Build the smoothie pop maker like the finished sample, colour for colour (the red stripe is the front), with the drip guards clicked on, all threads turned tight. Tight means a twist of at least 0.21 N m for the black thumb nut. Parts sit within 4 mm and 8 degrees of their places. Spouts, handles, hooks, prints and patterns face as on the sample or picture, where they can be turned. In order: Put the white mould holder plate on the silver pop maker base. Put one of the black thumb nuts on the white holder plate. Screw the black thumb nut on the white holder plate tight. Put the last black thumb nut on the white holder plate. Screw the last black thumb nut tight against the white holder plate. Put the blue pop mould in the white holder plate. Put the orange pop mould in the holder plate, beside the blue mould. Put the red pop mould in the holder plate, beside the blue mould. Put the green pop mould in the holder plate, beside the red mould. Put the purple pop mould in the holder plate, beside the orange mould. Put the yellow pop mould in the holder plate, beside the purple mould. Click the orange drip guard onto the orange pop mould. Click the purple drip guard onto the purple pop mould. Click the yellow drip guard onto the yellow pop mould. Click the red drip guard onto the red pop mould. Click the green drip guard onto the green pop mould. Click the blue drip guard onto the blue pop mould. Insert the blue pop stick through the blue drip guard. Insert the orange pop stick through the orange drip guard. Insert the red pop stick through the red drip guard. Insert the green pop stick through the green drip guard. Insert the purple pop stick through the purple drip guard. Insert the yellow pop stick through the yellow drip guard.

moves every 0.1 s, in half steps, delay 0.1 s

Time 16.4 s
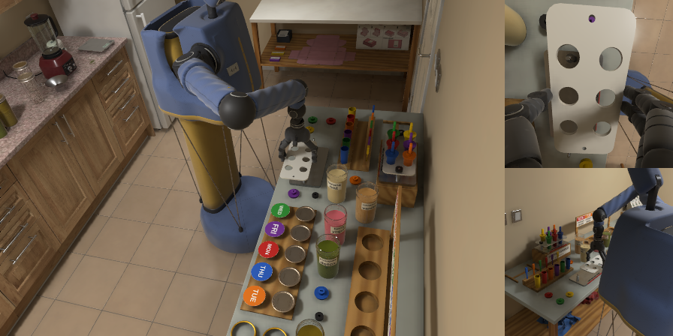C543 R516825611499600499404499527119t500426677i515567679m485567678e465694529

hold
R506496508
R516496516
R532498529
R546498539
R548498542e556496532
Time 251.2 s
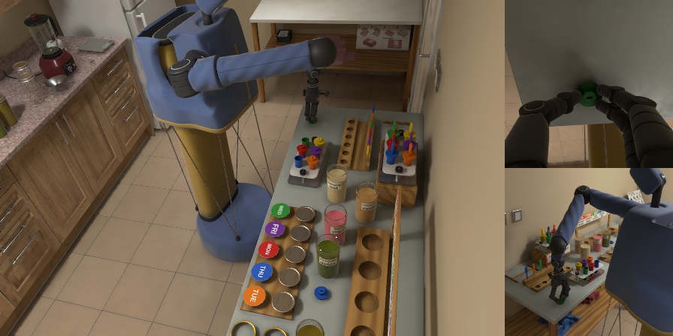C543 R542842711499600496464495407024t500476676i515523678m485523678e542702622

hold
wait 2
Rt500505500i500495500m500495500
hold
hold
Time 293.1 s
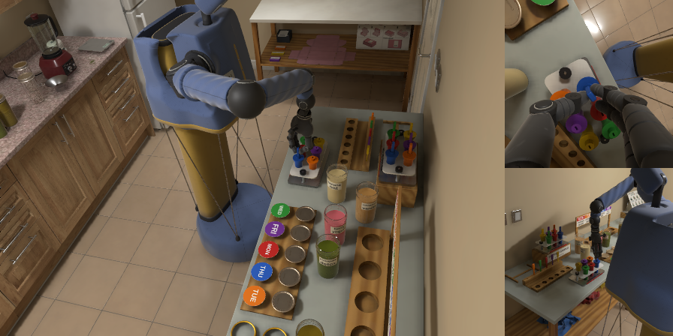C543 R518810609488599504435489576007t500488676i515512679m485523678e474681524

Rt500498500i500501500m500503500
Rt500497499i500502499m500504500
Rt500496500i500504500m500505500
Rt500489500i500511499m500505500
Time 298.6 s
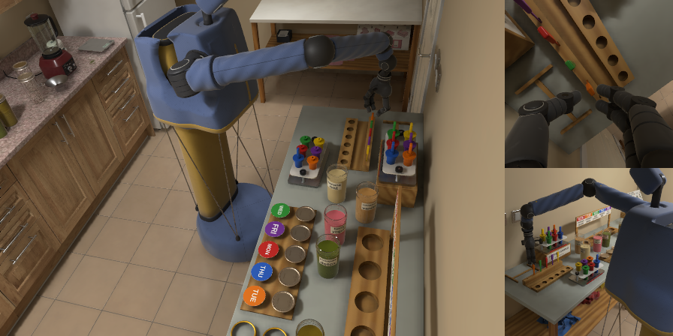C543 R613817673489599506445489583024t500476676i515522678m485523678e538694606

R495524504
R495510502
R496502502
hold
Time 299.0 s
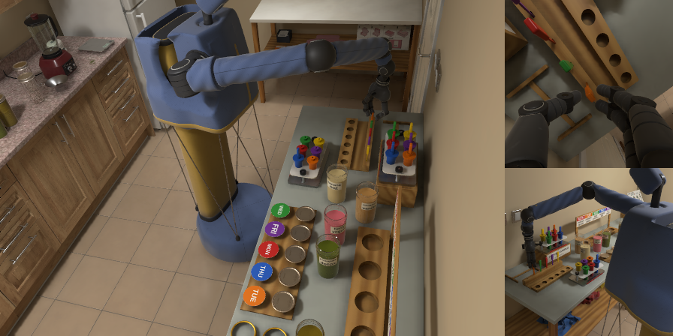C543 R612819673489599506445489583024t500476676i515522678m485523678e538696606

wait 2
Rt500512500i500490500
hold
Rt500512499i500490499
Ri500492498
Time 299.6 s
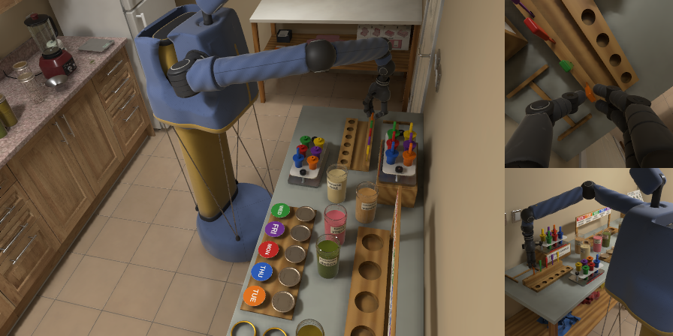C543 R612819673489599506445489583008t500487676i515514678m485523678e538696606

Rt500504499i500493498
Rt500506499i500489496
Rt500508498i500487495
Rt500510497i500486495
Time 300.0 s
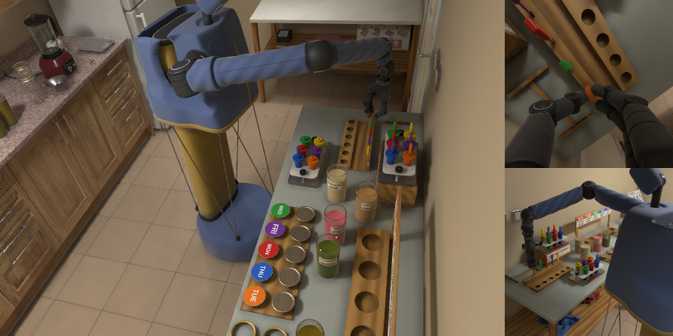C543 R612819673489599506445489583006t500488677i515512678m485523678e538696606

Rt500511496i500486494
Rt500512495i500485493
hold
hold
R498488501
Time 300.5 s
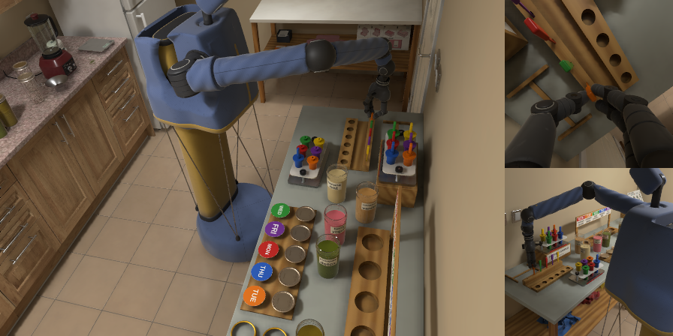C543 R612819673489599506445489583005t500490676i515512678m485523678e538696606

R498476501
R498460501
R498450501
R492448497
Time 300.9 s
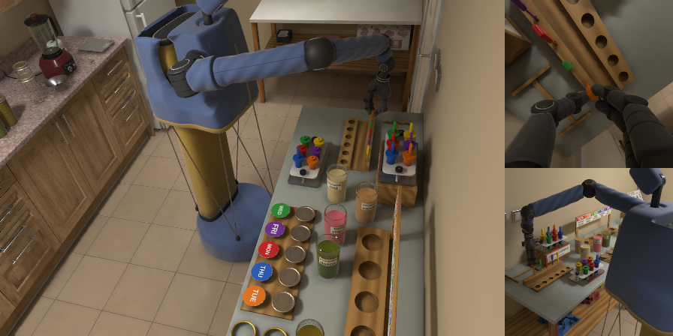C543 R612812673489599506445489583005t500490676i515512678m485523678e537692605

R484454488
R466464472500502500500
R449470455e474472435
R435472441e464470420
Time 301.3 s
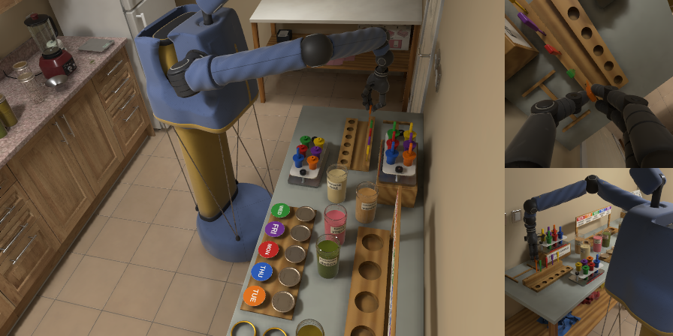C543 R606805667490599506446489583005t500490676i515512678m485523678e532685596

R425472435e458474409
R419476431501502502500e453482405
R419476431e449480409
R419478431498502501500
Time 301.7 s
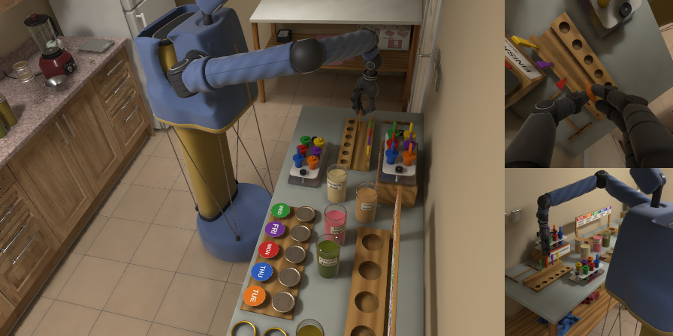C543 R588799651490599506446489584005t500490676i515512678m485523678e522679576

R420478433
R420478433
R420478433
R420480433499502503500e436484424
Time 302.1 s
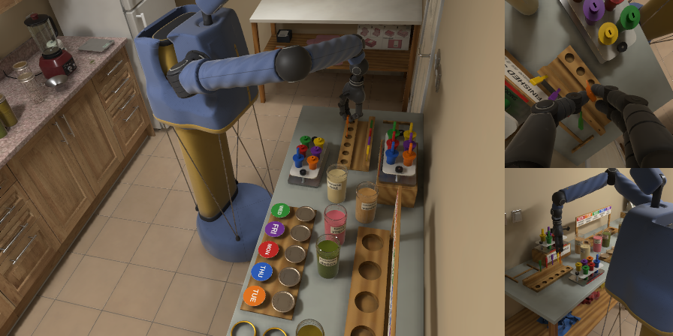C543 R573795638491599506447490584005t500490676i515512678m485523678e509675557

R422480432e431480428
R422478432
R420478433
R421478434500502500500
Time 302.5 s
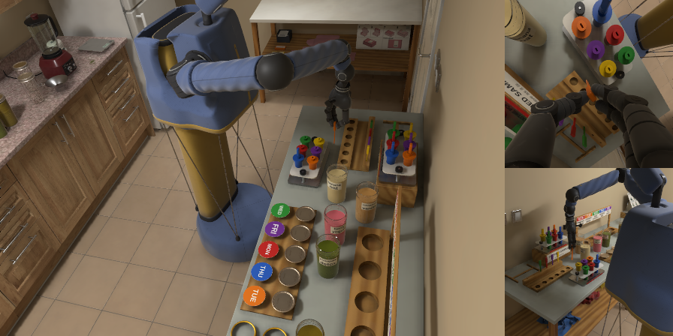C543 R556791623491599506448490585005t500490676i515512678m485523678e493672542

R426480436e420490437
R436482443
R446484456
R463490470e458486479
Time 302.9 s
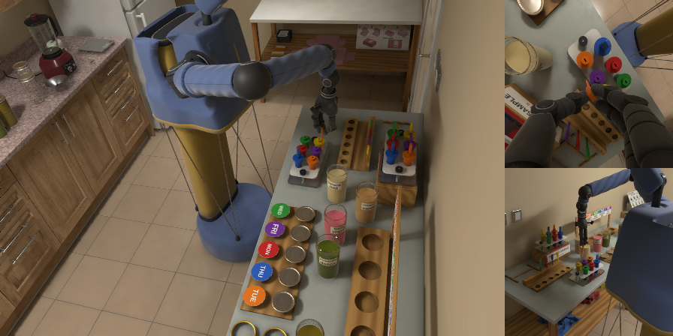C543 R542788610492599506448491585005t500490676i515512678m485523678e477670530

R479492481e473478494
hold
R496496502
R499498503498502501500
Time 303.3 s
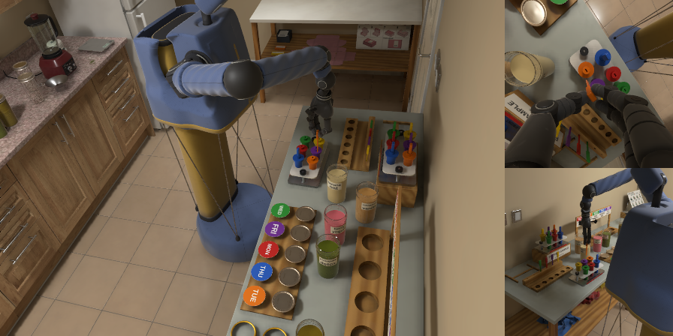C543 R539787607491599506448490585005t500490676i515512678m485523678e474667530

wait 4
R499498503
hold
hold
hold
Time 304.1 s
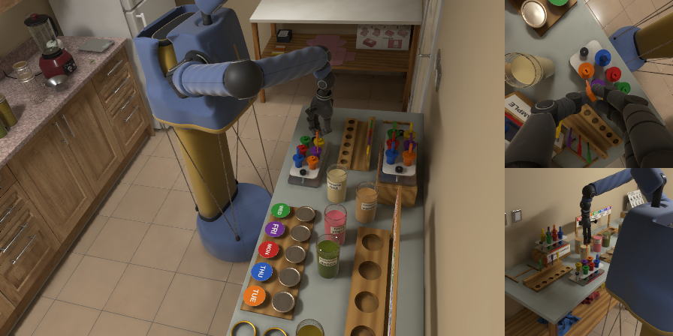C543 R539787607491599505449491586005t500490676i515512678m485523678e474666530

hold
hold
R500496504
hold
R500498504
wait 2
R493498499
R487500495500502500500
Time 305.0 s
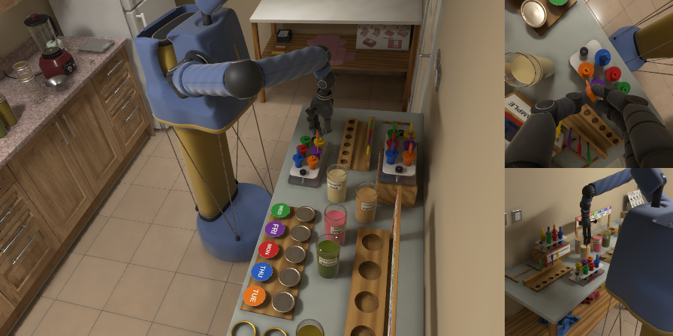C543 R540787607491599505449491586005t500490676i515512678m485523678e474667530

R477504488500506500500
R473508483500508500500
R476510486
R486508493498502501500
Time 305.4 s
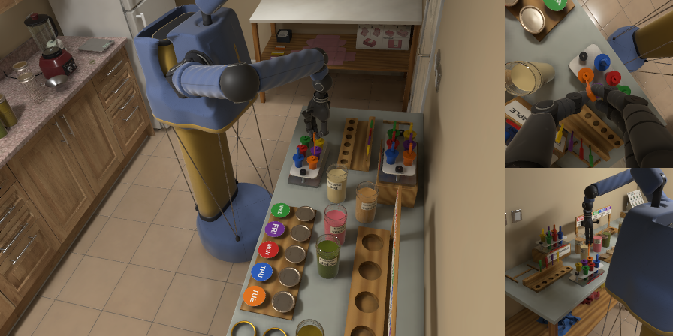C543 R534789604492599506453491588005t500490676i515512678m485523678e469669526

R494504501
hold
hold
hold
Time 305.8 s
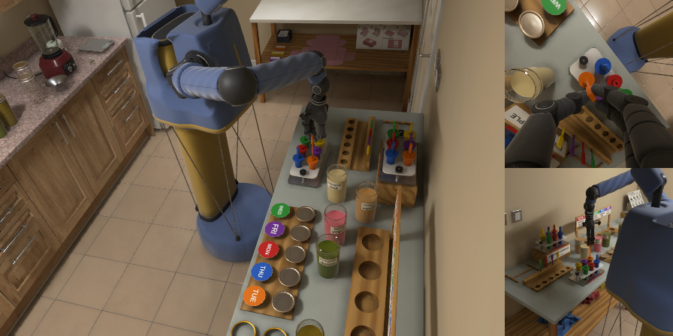C543 R534790603491599505453491588005t500490676i515512678m485523678e469669526

hold
hold
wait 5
R501504502
R501510502
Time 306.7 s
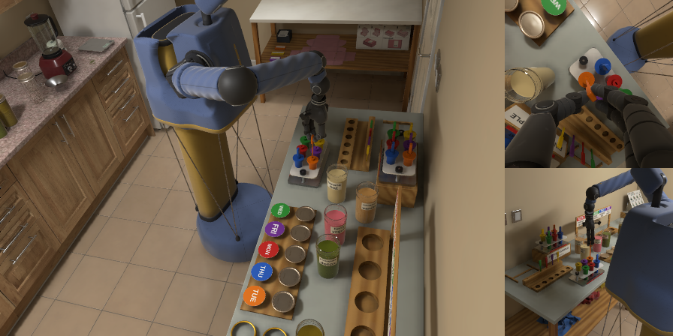C543 R534790603491599505453491588005t500490676i515512678m485523678e469669525

hold
hold
R499498503
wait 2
R499504503
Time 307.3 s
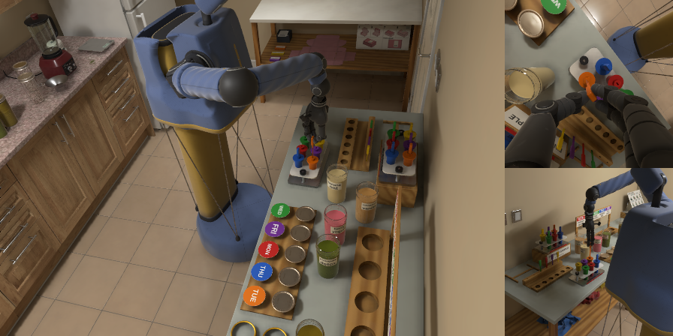C543 R534791603491599505453491588005t500490676i515512678m485523678e470670525

R500514504e503510497
R498526505500496500500e508514499
R498536505500488500500e513520499
R498548505500482500500e518528496
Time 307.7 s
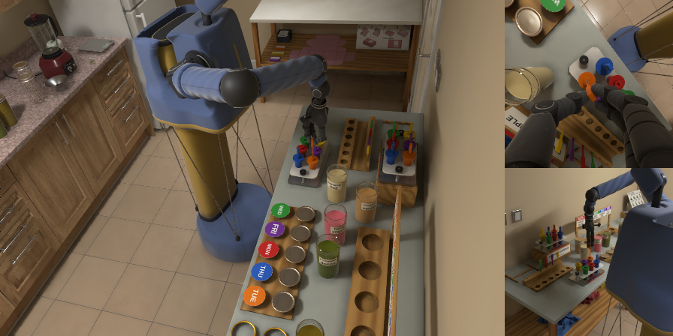C543 R534796603491599505451491587005t500490676i515512678m485523678e472672526

R498556505499480498500e521534497
R500552504499480498500e522532499
R499542503500482500500e517528499
R499526503500488500500e510520498
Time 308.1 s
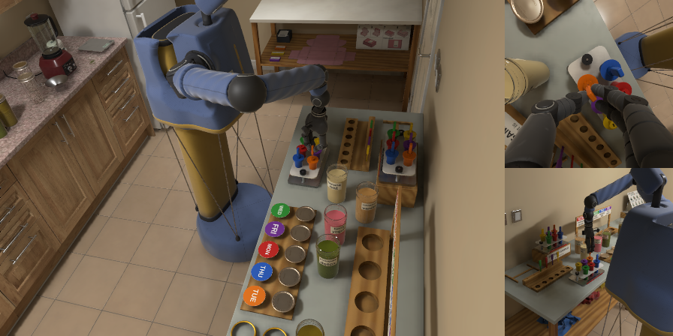C543 R534807604490599504439491579005t500490676i515512678m485523678e477678526

R497516503499494498500e503514497
R497506503
R499500503
R501498502500500500500
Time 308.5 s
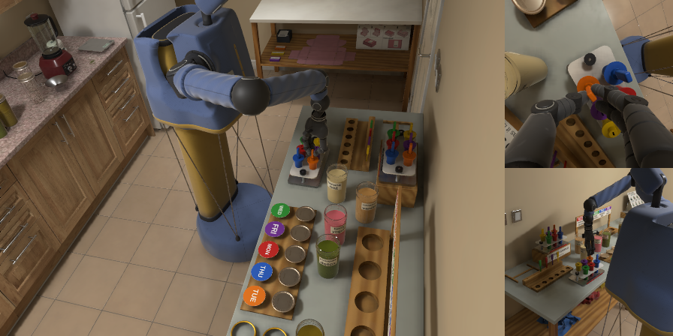C543 R534810604491600503435492576005t500490676i515512678m485523678e478679526

hold
Rt500500499i500497499
Rt500500499i500499500
Rt500499500i500501500m500501500
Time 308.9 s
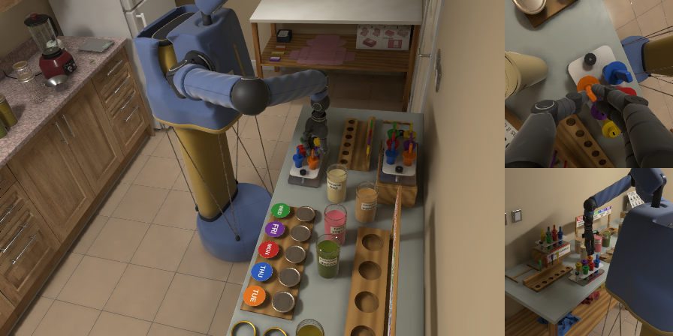C543 R534810604491599503435491576006t500489676i515513678m485523678e478680526

Rt500499500i500502500m500503500
Rt500498500i500503500m500504500
Rt500496500i500504500m500505500
Rt500487500i500509499m500506500
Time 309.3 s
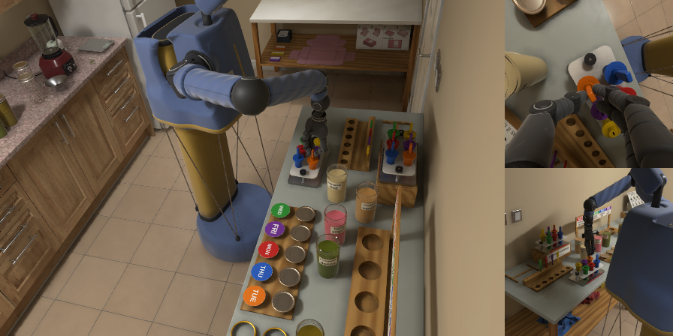C543 R534811604491599503435491576012t500486676i515516678m485526678e478680526

Rt500489500i500507500m500503500
Rt500493500m500499500
Rt500498500i500501500m500495500
R499488503m500494500
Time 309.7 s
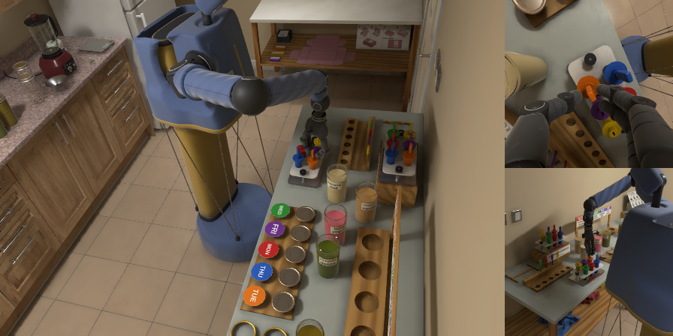C543 R534811604491600503435491576027t500476676i515523678m485528678e478680526

R499478503m500495500
R500464504
R503458507
R519466513
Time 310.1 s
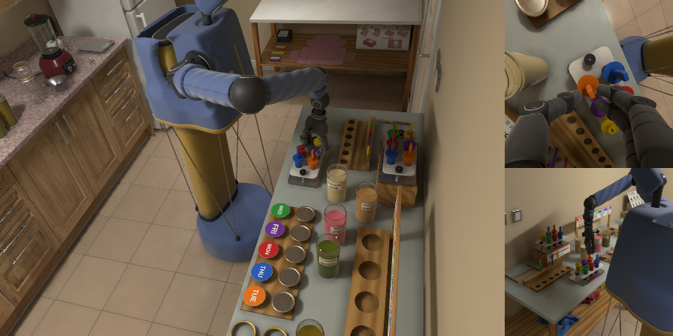C543 R534805604491600503435491576024t500476676i515522678m485523678e476676526

R537480523e527490521
R561492534501502502500e548496535
R577498545501504502500e563504544
R585504550500504500500e571512552
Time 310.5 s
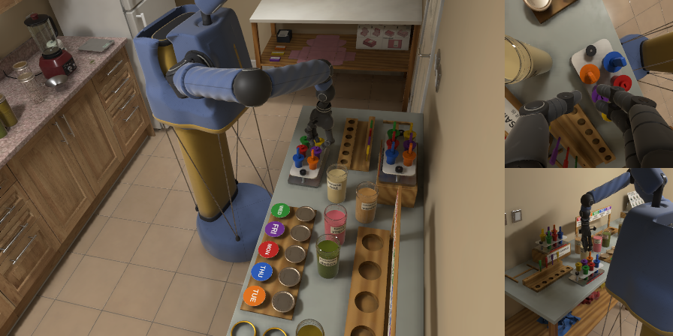C543 R546802610490599504437490577024t500476676i515522678m485523678e485675534

R591506552500504500500e573514555
R591508554500506500500e572518558
R591508554e571520561
R591508554499504498500e567522562
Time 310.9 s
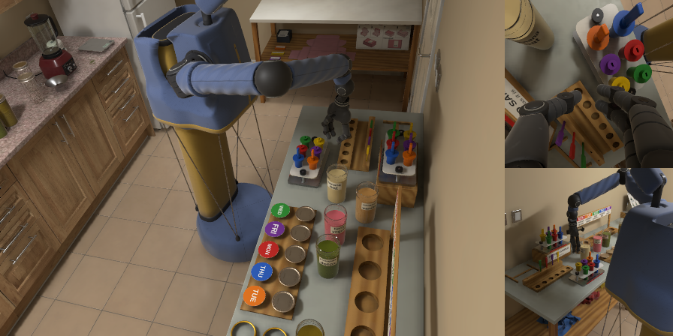C543 R563804620489599505439490579024t500476676i515522678m485522678e501677547

R591510554501504497500e567524567
R591510554501506497500e563522568
R593510551
R591510552500504500500
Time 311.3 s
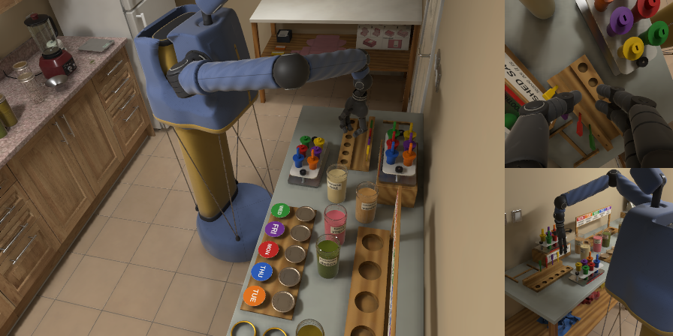C543 R583806631489599506442489581024t500476676i515522678m485522678e515681563

R588510551500504500500
R577508545499504498500
R562506536499504498500
R541502523
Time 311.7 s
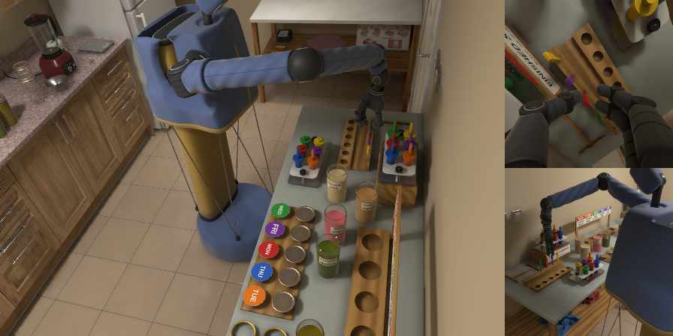C543 R600809640488599506444488582024t500476676i515522678m485522678e525686578

R524500515
R510498509
hold
hold
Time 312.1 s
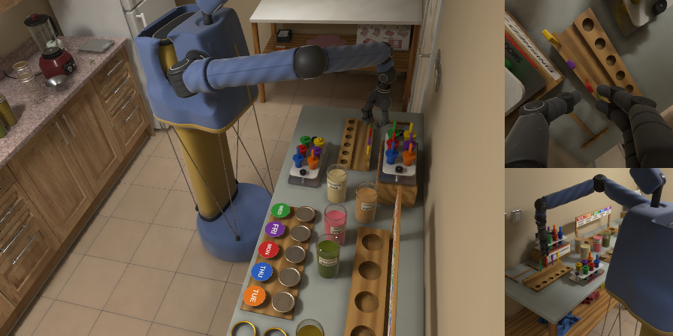C543 R605809643488599506445488582024t500476676i515522678m485522678e527687581

hold
hold
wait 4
R499508503
R497518503500502500500e505516502
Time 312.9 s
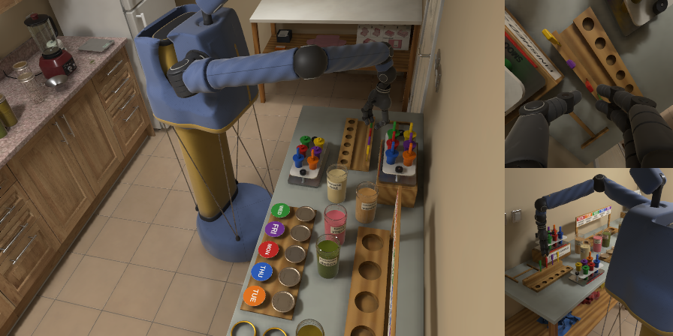C543 R605809643489599506445489582024t500476676i515522678m485522678e527687581

R495534504e507524501
R495544504e509532500
R495540504e506528499
R497526503
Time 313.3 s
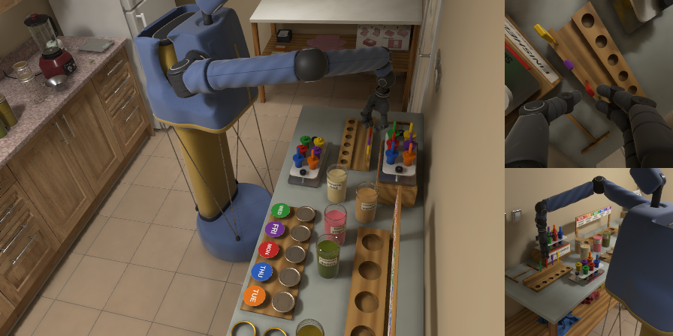C543 R605817643488599506445488583024t500476676i515522678m485522678e529692581

R497510503
hold
hold
hold
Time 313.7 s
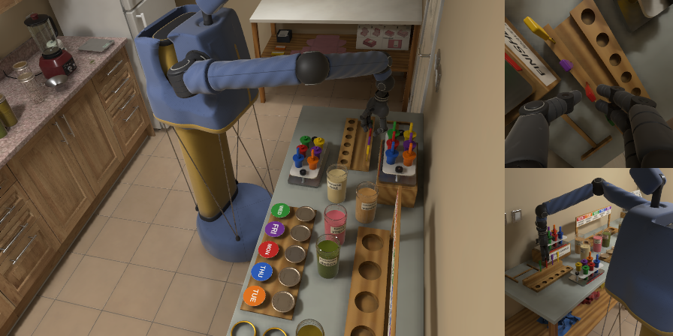C543 R604820643489599506445488583024t500476676i515522678m485522678e529693581

hold
Rt500512500i500491500
hold
Rt500512499i500490499
Ri500491499
Rt500504499i500492498
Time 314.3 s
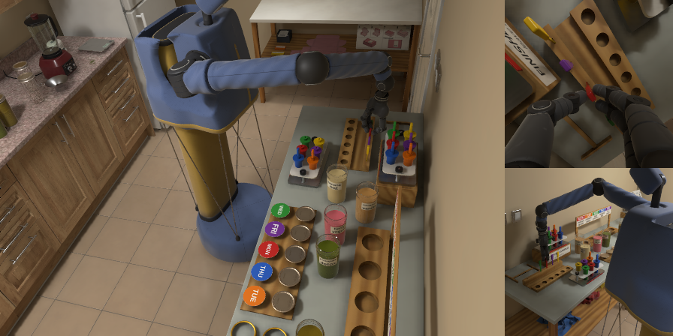C543 R604820644489599506445488583008t500488676i515514678m485522678e529693581

Rt500505498i500488497
Rt500508497i500487495
Rt500510496i500486495
Rt500512495i500485493
